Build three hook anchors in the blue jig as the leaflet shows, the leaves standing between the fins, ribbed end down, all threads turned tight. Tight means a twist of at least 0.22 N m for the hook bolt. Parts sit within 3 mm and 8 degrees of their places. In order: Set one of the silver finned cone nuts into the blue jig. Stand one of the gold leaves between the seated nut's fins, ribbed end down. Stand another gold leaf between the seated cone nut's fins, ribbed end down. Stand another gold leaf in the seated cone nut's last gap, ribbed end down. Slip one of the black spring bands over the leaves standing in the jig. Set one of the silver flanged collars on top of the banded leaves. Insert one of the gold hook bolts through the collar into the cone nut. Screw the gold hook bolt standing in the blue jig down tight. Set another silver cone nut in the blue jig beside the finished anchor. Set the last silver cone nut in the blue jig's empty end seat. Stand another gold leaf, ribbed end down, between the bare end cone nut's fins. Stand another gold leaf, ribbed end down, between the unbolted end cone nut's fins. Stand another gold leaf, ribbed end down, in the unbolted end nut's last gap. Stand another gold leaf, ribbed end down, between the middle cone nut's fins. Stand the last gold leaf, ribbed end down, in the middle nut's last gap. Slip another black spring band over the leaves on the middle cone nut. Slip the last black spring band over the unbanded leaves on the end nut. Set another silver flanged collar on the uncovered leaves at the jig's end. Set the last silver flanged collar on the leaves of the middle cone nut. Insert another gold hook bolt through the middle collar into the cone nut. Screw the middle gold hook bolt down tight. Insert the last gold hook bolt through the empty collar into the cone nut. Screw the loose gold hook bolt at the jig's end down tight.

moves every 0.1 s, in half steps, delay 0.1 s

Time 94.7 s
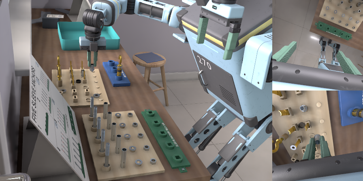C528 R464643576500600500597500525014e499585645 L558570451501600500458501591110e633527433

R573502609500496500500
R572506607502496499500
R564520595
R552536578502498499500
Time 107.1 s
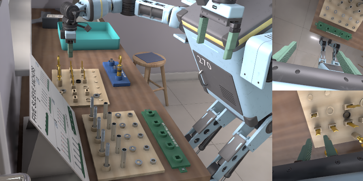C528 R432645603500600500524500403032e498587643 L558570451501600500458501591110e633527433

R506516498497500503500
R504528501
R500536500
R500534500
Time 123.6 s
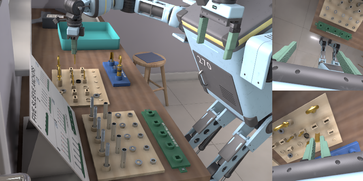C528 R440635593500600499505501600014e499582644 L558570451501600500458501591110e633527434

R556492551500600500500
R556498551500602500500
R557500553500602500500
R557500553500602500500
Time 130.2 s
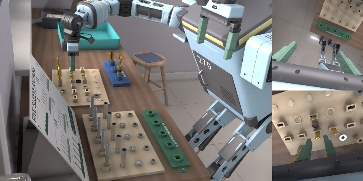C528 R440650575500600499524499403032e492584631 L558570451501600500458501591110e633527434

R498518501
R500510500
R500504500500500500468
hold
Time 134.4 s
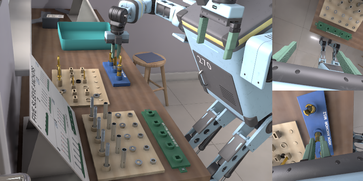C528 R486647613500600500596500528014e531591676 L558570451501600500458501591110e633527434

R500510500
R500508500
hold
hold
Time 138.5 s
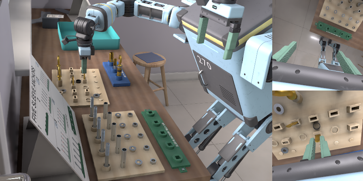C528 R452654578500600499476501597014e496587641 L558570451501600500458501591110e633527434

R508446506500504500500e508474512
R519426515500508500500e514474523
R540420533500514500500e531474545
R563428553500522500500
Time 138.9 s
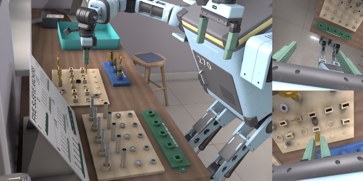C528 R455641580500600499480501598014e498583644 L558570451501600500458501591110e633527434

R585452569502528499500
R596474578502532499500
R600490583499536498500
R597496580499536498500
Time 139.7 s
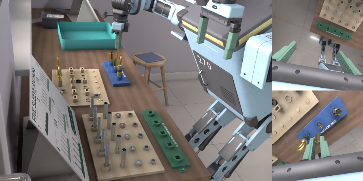C528 R490632609499600500521500598014e528588674 L558570451501600500458501591110e633527434

R506534504499502498500
R501548502
R501544502
R500532500
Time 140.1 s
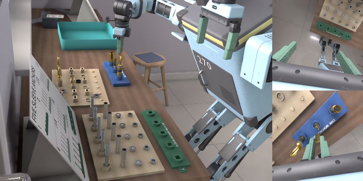C528 R491640610500600500523500597014e531590676 L558570451501600500458501591110e633527434

R500518500
R500506500
hold
hold
R498500501
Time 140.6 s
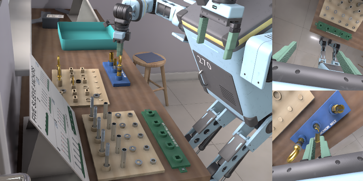C528 R491643610500600500523500597014e532591676 L558570451501600500458501591110e633527434

R494504500
R492506501
R492506501
R492506501
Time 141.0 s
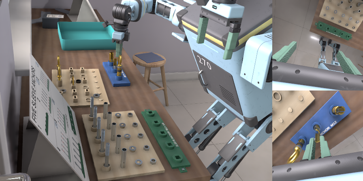C528 R490644611500600500523500597014e531591676 L558570451501600500458501591110e633527434

R492506501
R494508502
R496510501
R498510501
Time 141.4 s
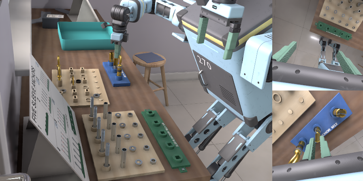C528 R488645611500600500523500597014e531591676 L558570451501600500458501591110e633527434

R498508501
R498506501
R500506500
R500506500
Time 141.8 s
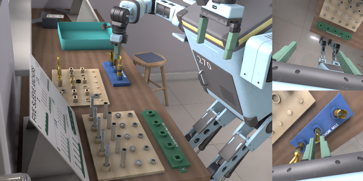C528 R488647611500600500523500597014e531591676 L558570451501600500458501591110e633527434

hold
hold
hold
R502500499500502500511
hold
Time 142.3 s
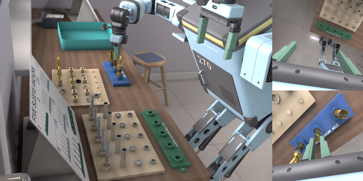C528 R488648611500600500523500597014e531591676 L558570451501600500458501591110e633527434

R500500500
hold
R497492499500498500507
R494478494
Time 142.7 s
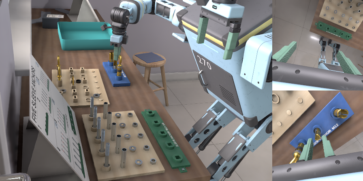C528 R488648611500600500524500597025e531591676 L558570451501600500458501591110e633527434

R481474481500494500500
R462482460500490500500
R442490437502482499500e422472445 Le498500501
R421496416502476499500e404464424
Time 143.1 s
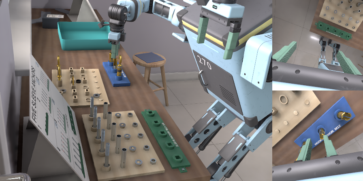C528 R484643606500600500519501598032e525589672 L558570451501600500458501591110e633527434

R409498405500474500500e404464409
R407502400500472500500
R406502398500472500500
R406502398500472500500
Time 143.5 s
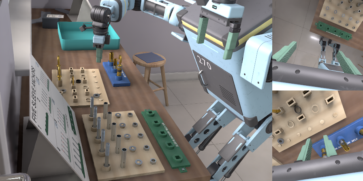C528 R466643587500600500501500600032e505582653 L558570451501600500458501591110e633527434

R411502405498474501500
R421500418499476503500
R440504437501482502500e472500419
R464512461501490502500e482504445
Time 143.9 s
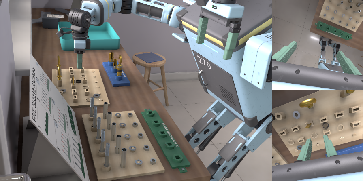C528 R447643567501600500481500598032e492582629 L558570451501600500458501591110e633527434

R482514483e491506473
R492510496498498501500e498500492
hold
hold
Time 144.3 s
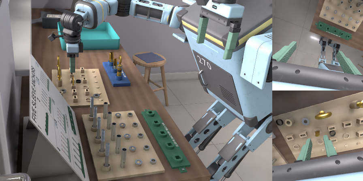C528 R442645561500600500477500597032e490582621 L558570451501600500458501591110e633527434

hold
R502506499
R503516501499500498500
R503530501
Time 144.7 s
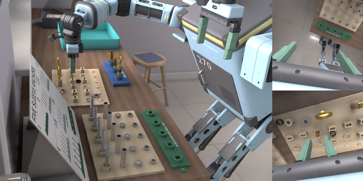C528 R443646561500600500476500597032e490582622 L558570451501600500458501591110e633527434

R500538500
R500534500
R500524500
R500512500
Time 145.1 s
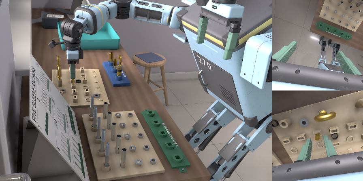C528 R443653561501600500476500597032e489585621 L558570451501600500458501591110e633527434

R500506500498500501468
R500502500
hold
hold
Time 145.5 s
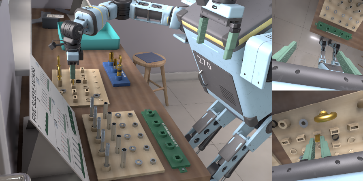C528 R443654561501600499476501597015e489586622 L558570451501600500458501591110e633527434

R500496500
R500484500
R500468500
R506442504500508500500
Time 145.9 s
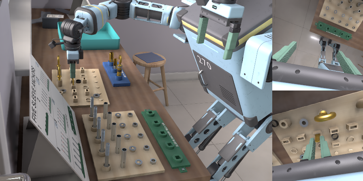C528 R443652561501600499476501597014e489585622 L558570451501600500458501591110e633527434

R512422513502522499500
R526418528500546500500
R537430543500568500500
R547454556500586500500
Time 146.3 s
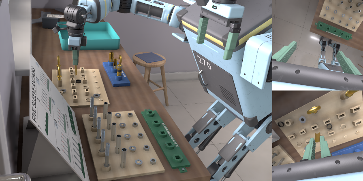C528 R446636565500600499501501600014e491579627 L558570451501600500458501591110e633527434

R553480561500596500500e533486571
R556494564500600500500e538492574
R556498564500602500500e539502569
R556500564500602500500e543510570
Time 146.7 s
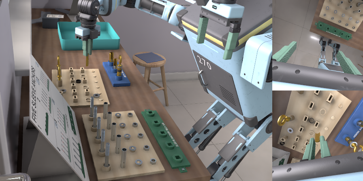C528 R458632579499600499565501576014e498576642 L558570451501600500458501591110e633527434

R556502562499602498500e547510567
R556500562499602498500
R556500562500602500500
R556500564502602499500
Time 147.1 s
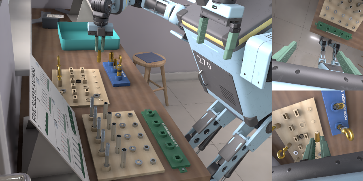C528 R470632592500600500599500511014e508579657 L558570451501600500458501591110e633527434

R553500561499600498500
R547500554499588498500
R540500546502572499500
R526504529502548499500
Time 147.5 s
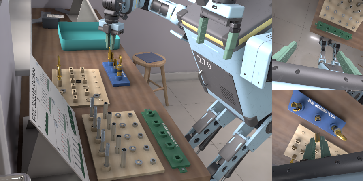C528 R481632605500600500584500445014e520585669 L558570451501600500458501591110e633527434

R513512515500526500500
R506532504500510500500
R503548501
R500546500
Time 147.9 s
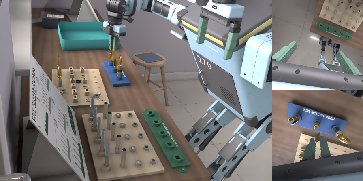C528 R483637608500600500573500431014e525587672 L558570451501600500458501591110e633527434

R500534500
R500518500
R500506500
hold
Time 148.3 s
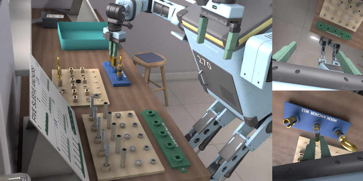C528 R483643608500600500573500432014e525589672 L558570451501600500458501591110e633527434

hold
R501502502
R503504503
R506506504
R506506504
R506506504497500499500
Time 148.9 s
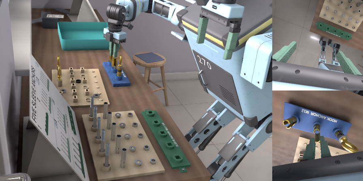C528 R484644608500600500573500432014e526589673 L558570451501600500458501591110e633527434

R508506506
R506508504
R503508503
R503510501
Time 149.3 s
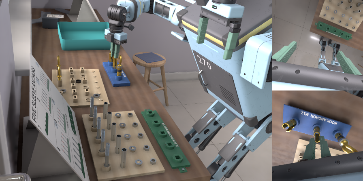C528 R485645610500600499573499431014e528590674 L558570451501600500458501591110e633527434

R503508501
R500508500
R500508500
R500506500
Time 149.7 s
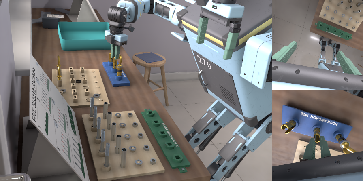C528 R486647610501600499573499431014e528590674 L558570451501600500458501591110e633527434

hold
hold
R500500500500500500511
hold
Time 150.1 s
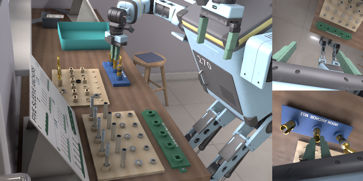C528 R486648610501600499573499431014e528590674 L558570451501600500458501591110e633527434

hold
hold
R500498500500500500510
R500484500
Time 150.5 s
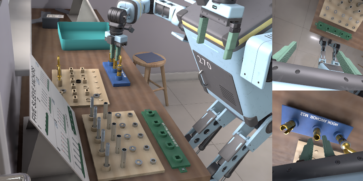C528 R486648610501600499573499431025e528590674 L558570451501600500458501591110e633527434

R497468499500502500500
R492450488500510500500
R483442472502520499500
R466456446503540497500e437462455 Le501500502
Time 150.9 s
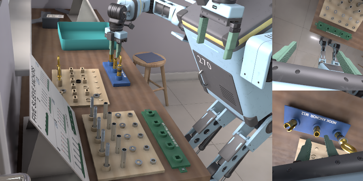C528 R485641609501600499571499429035e527589674 L558570451501600500458501591110e633527434

R452480421503558495500
R440494404503572495500
R434502393503580495500
R431502388503584495500e420464393
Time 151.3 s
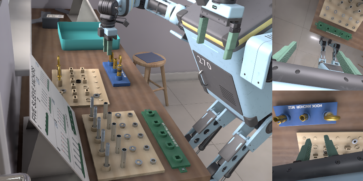C528 R476635593504600500538499408035e511581660 L558570451501600500458501591110e633527434

R432500387501584496500
R432498387499584496500
R430502386498584494500
R430512386496582495500
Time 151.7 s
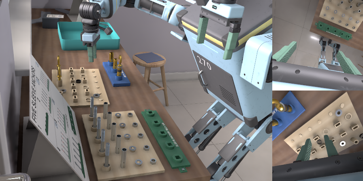C528 R461635569508600498477500403035e496575637 L558570451501600500458501591110e633527434

R430522386496582495500
R430544386495584497500e473522376
R429566388495582497500e484536373
R437578401494574500500
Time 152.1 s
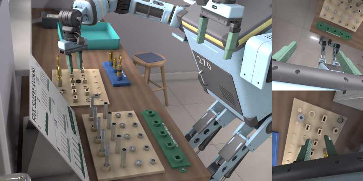C528 R446640544510599490425501434035e488577610 L558570451501600500458501591110e633527434

R447578418494562500500
R465562448496540501500
R479540473498522501500
R489520491
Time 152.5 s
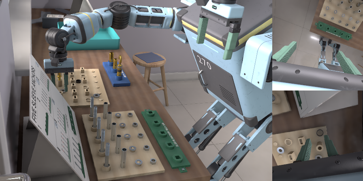C528 R436655526506598484404501472035e488588588 L558570451501600500458501591110e633527434

hold
R499502503501500502500
hold
hold
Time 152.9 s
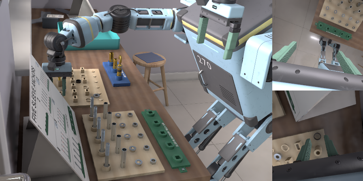C528 R434658525505598483403500476035e489590585 L558570451501600500458501591110e633527434

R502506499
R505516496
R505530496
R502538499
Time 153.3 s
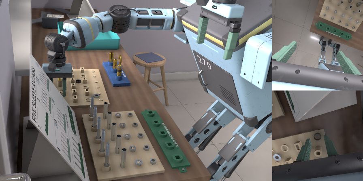C528 R435659525504599483403500476035e489591585 L558570451501600500458501591110e633527434

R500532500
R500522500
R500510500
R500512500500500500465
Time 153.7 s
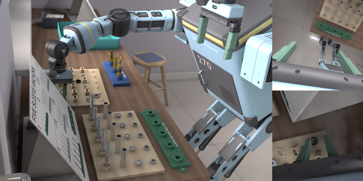C528 R435665525504599483403500476036e489594584 L558570451501600500458501591110e633527434

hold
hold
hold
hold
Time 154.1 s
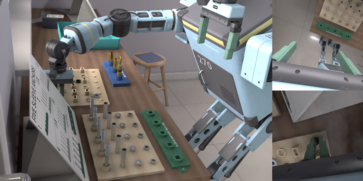C528 R436665525505599483403501476004e489595584 L559570451501600500458501591110e633527434

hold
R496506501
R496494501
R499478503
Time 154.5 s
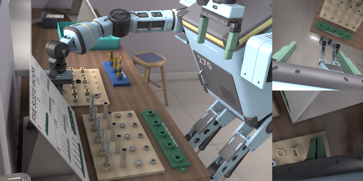C528 R435665524504598483403500476002e489595584 L558570451501600500458501591110e633527434

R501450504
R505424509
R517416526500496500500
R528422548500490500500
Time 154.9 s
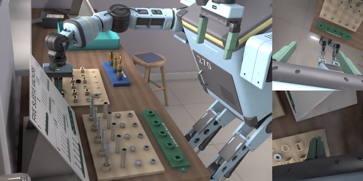C528 R435656526504599483403500476001e488589587 L558570451501600500458501591110e633527434

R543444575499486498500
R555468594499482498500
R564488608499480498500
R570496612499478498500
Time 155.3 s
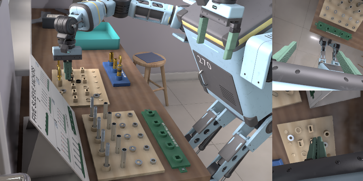C528 R444643540505599484406500467001e488579609 L558570451501600500458500591110e633527434

R570500614499476498500e538490626
R570500614499476498500
R570500614501478497500
R568502615501478497500
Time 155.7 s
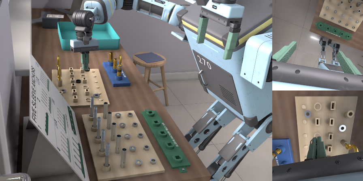C528 R458642564508598484412499452001e496577637 L558570451501600500458500591110e633527434

R568502615502478499500
R569502617500478500500
R568500615499478498500
R567500611501478497500
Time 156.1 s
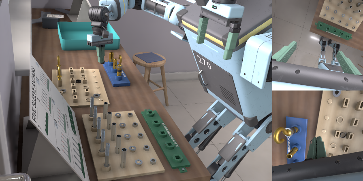C528 R473643589510598486421499439001e511582660 L558570451501600500458500591110e633527434

R557500593501480497500
R542502573502486499500
R525508545502492499500
R511514522
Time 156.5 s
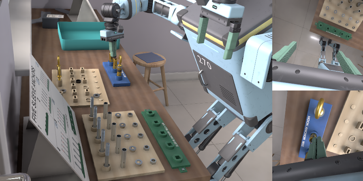C528 R485643608512598487430499429001e528590674 L558570451501600500458501591110e633527434

R504512507499498498500
hold
hold
hold
